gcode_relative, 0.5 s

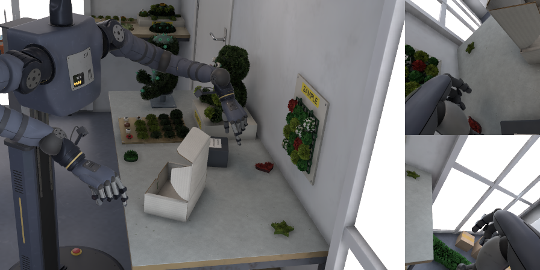R 452 -332 220, 25 10 -96, 96 7 26, 42, tips 15 8 124, 15 86 125, 7 43 75, -10 40 66, -21 39 60. L 541 348 149, 12 14 -98, -75 66 0, 59, tips 15 4 124, 15 -97 126, 6 -44 74, -10 -40 66, -21 -40 59. Base. Camera 1121 -1347 1038, -34 83 -45, 91 42 7

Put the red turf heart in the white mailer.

T1 G91 G1 X0.0 Y0.0 Z0.0 A0.0 B0.0 C0.0 S41.8
T2 G91 G1 X70.2 Y45.4 Z-54.3 A1.7 B-1.8 C-4.3 S57.8
T2 M100 (index) 0.0 -0.8 0.0
